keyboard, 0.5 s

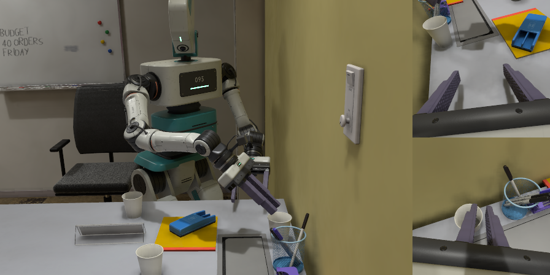R 170 510 1101, 69 68 -23, -45 17 -87, 18. L 120 584 1329, -18 58 -80, -97 0 22, 91. Camera 1381, -1 26 96, 100 4 0

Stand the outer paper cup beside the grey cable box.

R> a66 r44 w34 z42
